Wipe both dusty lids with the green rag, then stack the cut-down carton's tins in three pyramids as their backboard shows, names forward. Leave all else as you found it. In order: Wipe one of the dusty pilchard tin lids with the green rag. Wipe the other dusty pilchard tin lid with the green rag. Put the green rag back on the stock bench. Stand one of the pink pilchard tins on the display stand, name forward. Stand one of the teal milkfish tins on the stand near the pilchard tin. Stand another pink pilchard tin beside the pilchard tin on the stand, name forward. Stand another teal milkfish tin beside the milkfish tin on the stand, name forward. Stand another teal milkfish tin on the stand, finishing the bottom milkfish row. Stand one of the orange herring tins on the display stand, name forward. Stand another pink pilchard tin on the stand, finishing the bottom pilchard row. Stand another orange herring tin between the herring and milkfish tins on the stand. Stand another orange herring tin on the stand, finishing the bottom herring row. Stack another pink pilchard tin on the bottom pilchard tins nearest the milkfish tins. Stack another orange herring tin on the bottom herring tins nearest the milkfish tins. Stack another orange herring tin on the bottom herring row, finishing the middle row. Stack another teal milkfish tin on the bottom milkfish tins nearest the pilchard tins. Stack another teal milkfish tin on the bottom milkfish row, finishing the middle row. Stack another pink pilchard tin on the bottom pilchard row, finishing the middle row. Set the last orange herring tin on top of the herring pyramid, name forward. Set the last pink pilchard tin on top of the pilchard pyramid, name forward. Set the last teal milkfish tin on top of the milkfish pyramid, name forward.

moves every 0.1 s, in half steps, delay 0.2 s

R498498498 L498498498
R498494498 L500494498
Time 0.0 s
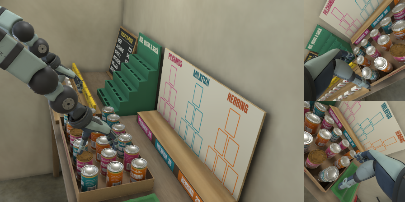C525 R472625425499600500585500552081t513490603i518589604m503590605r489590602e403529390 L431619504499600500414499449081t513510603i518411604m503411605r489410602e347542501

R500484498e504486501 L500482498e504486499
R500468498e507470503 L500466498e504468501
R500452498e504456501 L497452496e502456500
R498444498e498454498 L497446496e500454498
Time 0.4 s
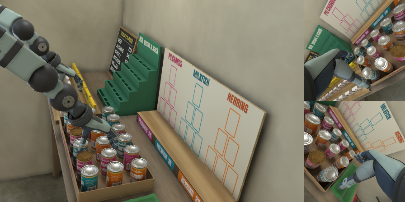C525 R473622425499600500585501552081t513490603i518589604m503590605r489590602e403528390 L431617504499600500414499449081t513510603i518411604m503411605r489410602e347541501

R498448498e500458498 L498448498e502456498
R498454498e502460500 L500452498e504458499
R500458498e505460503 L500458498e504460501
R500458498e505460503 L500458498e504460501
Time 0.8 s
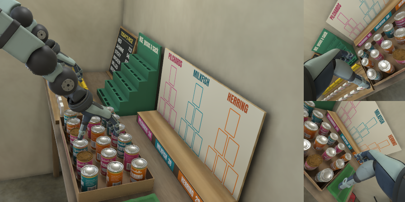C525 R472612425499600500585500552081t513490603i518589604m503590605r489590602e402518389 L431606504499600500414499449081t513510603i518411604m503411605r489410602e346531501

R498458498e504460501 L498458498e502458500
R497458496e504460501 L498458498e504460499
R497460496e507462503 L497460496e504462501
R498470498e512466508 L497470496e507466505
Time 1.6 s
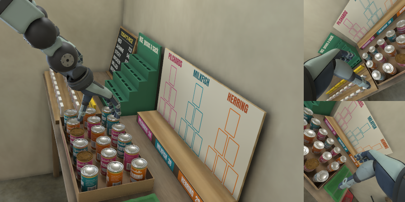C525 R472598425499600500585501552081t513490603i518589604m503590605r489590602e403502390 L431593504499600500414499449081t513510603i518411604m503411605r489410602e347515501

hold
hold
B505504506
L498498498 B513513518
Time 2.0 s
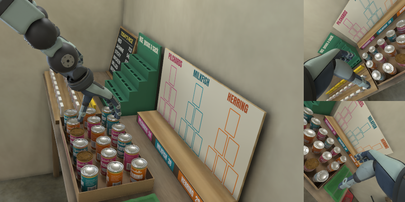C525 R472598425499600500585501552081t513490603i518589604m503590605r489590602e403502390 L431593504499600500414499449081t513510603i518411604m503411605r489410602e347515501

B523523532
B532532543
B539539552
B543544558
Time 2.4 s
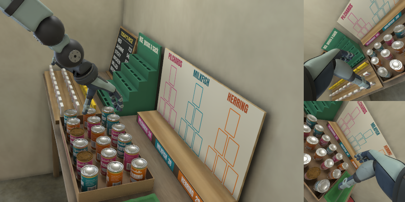C525 R473598440499600501582500558081t513490603i518589604m503590605r489590602e406502400 L426592516499600501417500444081t513510603i518411604m503411605r489410602e344515508

B544545561
B543544560
B540541556
B535535548
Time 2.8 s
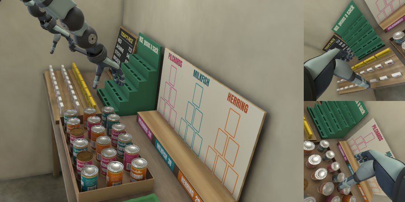C525 R470599484499600499572501569081t513490603i518589604m503590605r489590602e409502435 L412593553499600499427499432081t513510603i518411604m503411605r489410602e330515532

B527527537
B518518525
B508508511
hold
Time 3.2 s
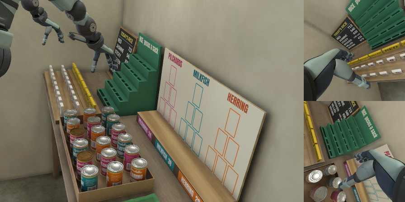C525 R459598526500600499561501579081t513490603i518589604m503590605r489590602e407502465 L392593585500600499438499422081t513510603i518411604m503411605r489410602e315515550

hold
hold
hold
hold
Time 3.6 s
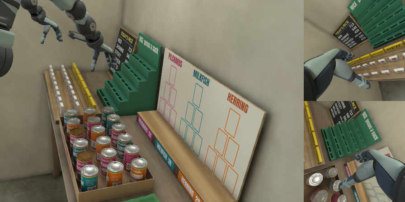C525 R459598526499600500560500580081t513490603i518589604m503590605r489590602e407502469 L391592584499600500439500421081t513510603i518411604m503411605r489410602e313515552

hold
hold
hold
hold
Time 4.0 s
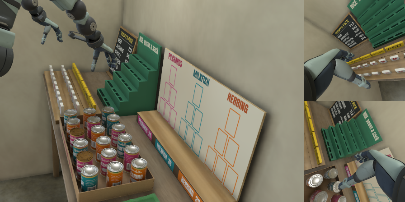C525 R458598528499600499560501580081t513490603i518589604m503590605r489590602e407502470 L391593586499600499439499421081t513510603i518411604m503411605r489410602e313515552

hold
R515504483t500503501i500497501m500497500r500497500
R534508463t500506501i500494501m500493500r500493500
R553514439t500509501i500491501m500490500r500491500
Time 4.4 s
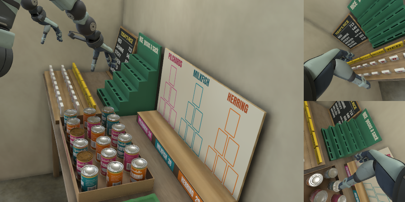C525 R459598527499600500560500580081t513490603i518589604m503590605r489590602e407502470 L391592586499600500439499421081t513510603i518411604m503411605r489410602e313515552

R568518420t500505500i500495500m500495500r500495500
R574520410t500505500i500496500m500495500r500495500
R574520408i500499500m500499500r500496500
R569520405t500515501i500492501m500495500
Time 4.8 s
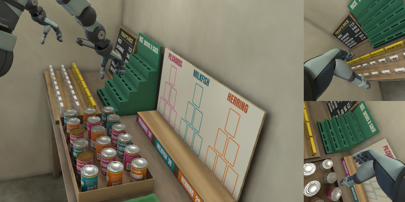C525 R471601514500600500560500580070t513498604i518580605m503581605r490581602e416502465 L391593586499600500439499421081t513510603i518411604m503411605r489410602e313515552

R563520402t500502500i500498500m500498500
R556522400t500508500i500496500m500497500
R549522395t500495499i500502499m500501500
R540522390500502500500m500501500
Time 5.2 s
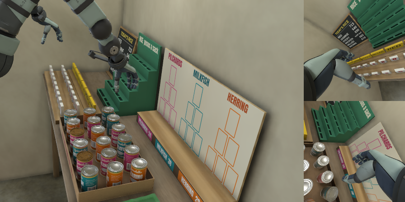C525 R484605497499600500560500580057t513507605i518575606m503577605r490578602e431504454 L391592586499600500439499421081t513510603i518411604m503411605r489410602e313515552

R532524390500508500500m500501500
R524524390500528500500e521510463
R517524389500550500500e508506498
R514520393500570500500e501502518
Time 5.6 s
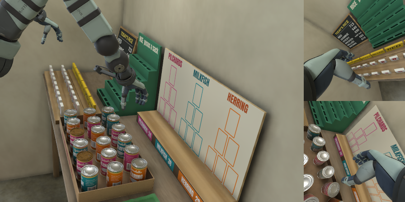C525 R494611472499600500564500577062t513502604i518577605m503578605r490578602e440507440 L391592585499600500439499421081t513510603i518411604m503411605r489410602e313515552

R511520398498582500500e500502522
R509520398498586498500e503504524
R509522397500586498500e508512531
R511520396500588500500e515518536
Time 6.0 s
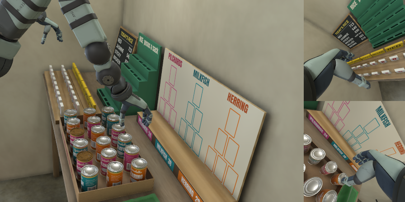C525 R497616449499600500594501535063t513502604i518577605m503578605r490578602e441507441 L391592586499600500439499421081t513510603i518411604m503411605r489410602e313515553

R511520398500588500500
R511520398500586498500
R509524400500586498500
R510534404500588500500
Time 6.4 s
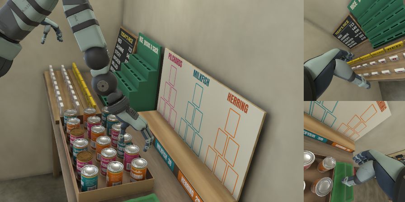C525 R500620430499600501598501480063t513502604i518577605m503578605r490578602e444510446 L391592585499600500439499421081t513510603i518411604m503411605r489410602e313515553

R509548411500586500500
R508570423498578498500
R505590442500564498500
R503600465500542500500
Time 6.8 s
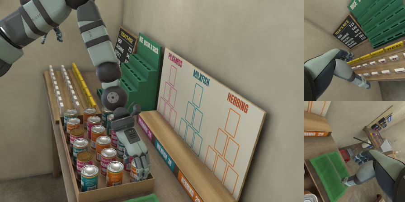C525 R502628410499600501568501426063t513502604i518577605m503578605r490578602e453520449 L391592586499600500439499421081t513510603i518411604m503411605r489410602e313515553

R501596484500520500500
R497574496
R496548501
R496526501
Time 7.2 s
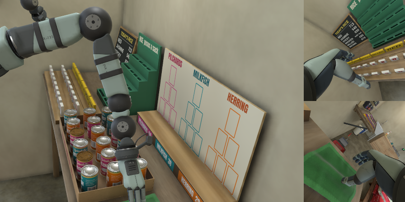C525 R503650401499600500539500408063t513502604i518577605m503578605r490578602e464539446 L391592585499600500439499421081t513510603i518411604m503411605r489410602e313515553

R498510500
R498502500
hold
hold
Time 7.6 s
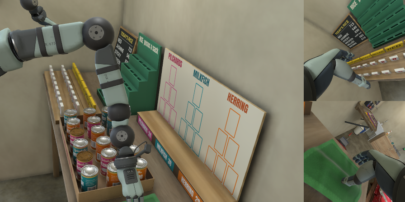C525 R503656401500600500539500408063t513502604i518577605m503578605r490578602e467546446 L391592585499600500439499421081t513510603i518411604m503411605r489410602e313515553

hold
hold
R498496500
R496494501
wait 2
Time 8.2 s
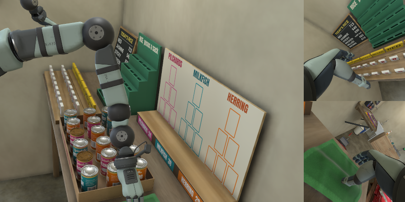C525 R503656401500600500540500408063t513502604i518577605m503578605r490578602e467546446 L391592585499600500439499421081t513510603i518411604m503411605r489410602e313515553

hold
R496514499t500505500i500495500m500497500r500497500
R496530501t500506500i500494500m500495500r500495500
R498538500t500506500i500494500m500495500r500495500
R498536500t500506500i500494500m500495500r500495500
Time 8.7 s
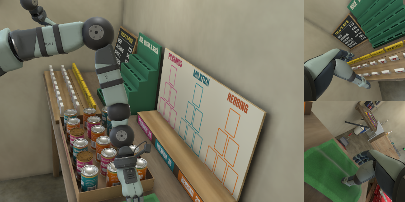C525 R503656401500600500540500408061t513503604i518576605m503577605r490577602e467546446 L391592585499600500439499421081t513510603i518411604m503411605r489410602e313515553

R498530498t500505500i500494500m500495500r500495500
R496520499t500505500i500495500m500495500r500495500
R498510498500500498500t500504500i500495500m500495500r500495500
R498502500t500504500i500495500m500495500r500495500
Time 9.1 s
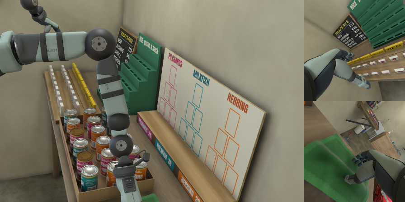C525 R503664401500600500539500408046t513510604i518568605m503571605r490570602e468554445 L391592585499600500439499421081t513510603i518411604m503411605r489410602e313515553

Rt500504500i500495500m500495500r500495500
Rt500504500i500495500m500495500r500495500
Ri500496500m500495500r500495500
Rt500504500i500496500m500495500r500495500
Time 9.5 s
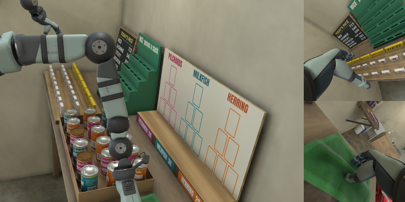C525 R503666401501600500539500408037t513514604i518563605m504566605r490565602e469555445 L391592585499600500439499421081t513510603i518411604m503411605r489410602e313515553

Ri500496500m500495500r500495500
Rt500504500i500496500m500495500r500495500
Rt500504500i500496500m500495500r500495500
Rt500504500i500496500m500495500r500495500
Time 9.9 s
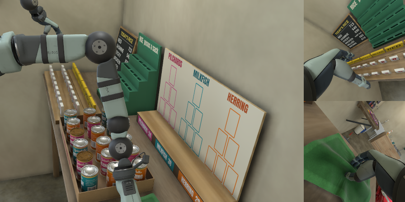C525 R503666401500600500539500408027t513518604i517557605m504559605r490558602e469555445 L391592585499600500439499421081t513510603i518411604m503411605r489410602e313515553

Rt500504500i500495500m500495500r500495500
Rt500504500i500495500m500495500r500495500
Rt500505500i500495500m500495500r500495500
Rt500505500i500495500m500494500r500495500
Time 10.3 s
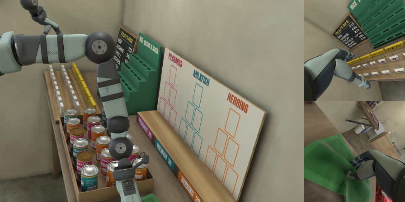C525 R503666401500600500539500408018t513522604i517552605m504553605r490552602e469555445 L391592585499600500439499421081t513510603i518411604m503411605r489410602e313515553

Rt500505500i500495500m500494500r500495500
Rt500505500i500494500m500494500r500495500
Rt500506500i500494499m500494499r500494500
Rt500506499i500493498m500493499r500494500
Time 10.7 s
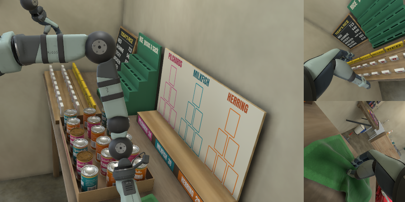C525 R503666401500600500539500408007t513527605i518547606m504547606r490546602e469555445 L391592585499600500439499421081t513510603i518411604m503411605r489410602e313515553

Rt500508499m500493499
Rt501516495i499491497m500495497
Rt503530487i498483493m501491495
R496496501t505539478i497477488m501488492
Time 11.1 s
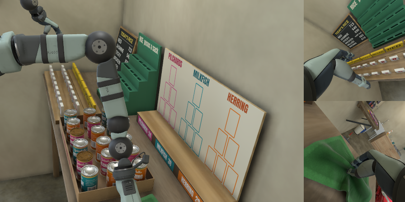C525 R503665401500600500539500408003t513528605i518543606m503543607r490540603e469555445 L391592585499600500439499421081t513510603i518411604m503411605r489410602e313515553

R498476498t505539478i497477488
R498450498
R498420500
R496396501500502500500
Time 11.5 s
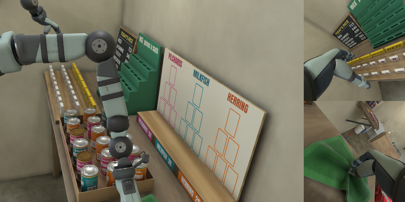C525 R503664401500600500539500408000t513529605i518542605m505542606r490539603e468553445 L391592585499600500439499421081t513510603i518411604m503411605r489410602e313515553

R496384499500504500500
R496382499500506500500
R494382503500510500500
R488386512500514500500
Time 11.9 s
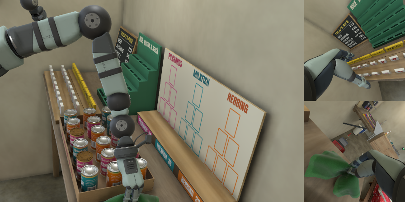C525 R503644402500600500539500408000t513529605i518542605m505542606r490539603e463536446 L391592585499600500439499421081t513510603i518411604m503411605r489410602e313515553

R470406536500516500500
R451430560500516500500e438448551
R436460580498516500500e444466560
R430484591500516502500
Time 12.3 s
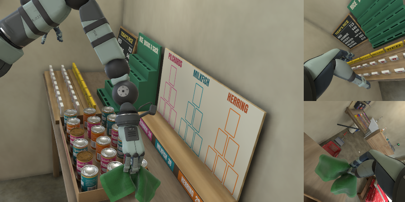C525 R500622405501600500530500405000t513529605i518542605m505542606r490539603e451518449 L391592585499600500439499421081t513510603i518411604m503411605r489410602e313515553

R428498593500518502500
R430500593500518500500
R430500591500516500500
R428500591500516500500
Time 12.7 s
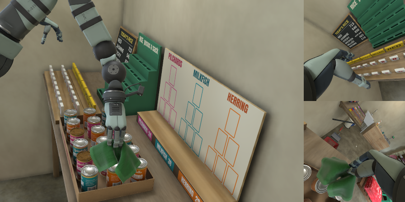C525 R486616423500600500519500402000t513530605i518542605m505542606r490539603e440512460 L391593586499600500439499421081t513510603i518411604m503411605r489410602e313515553

R428500591500516502500
R428500593502516502500
R428500593502516500500
R430500591500516500500
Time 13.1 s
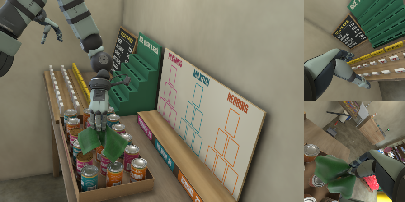C525 R472617443500600499507499400000t513530605i518542605m505542606r490539603e430510468 L391592586499600500439499421081t513510603i518411604m503411605r489410602e313515552

R430500591500516502500
R432506591502516502500
R437528583502512500500
R446552569500508500500
